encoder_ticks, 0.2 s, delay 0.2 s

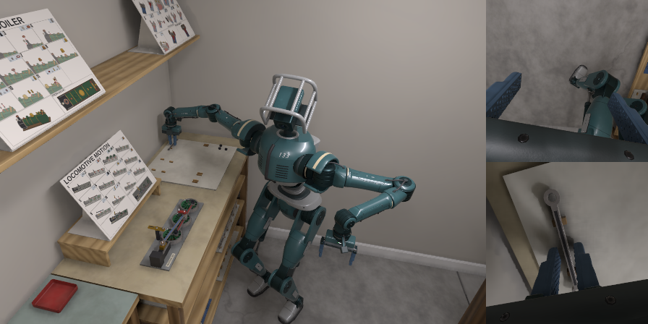R joints 77 103 -98 42 -72 78 -95, 120 -809 30, 1 -1 -100, -52 85 -1, 19. L joints 90 122 -101 141 -99 83 -135, 189 420 33, 0 0 -100, 42 -91 0, 110. Torso joints 360. Base. Camera 1163 823 1107, -60 -59 -54, -71 71 2
2926,3215,928,2520,1228,2936,972,19,3072,3435,897,3655,925,2992,510,110,360,0,0,2048

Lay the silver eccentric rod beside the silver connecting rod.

2926,3215,930,2520,1227,2937,972,0,3072,3435,897,3655,925,2992,510,110,360,0,0,2048
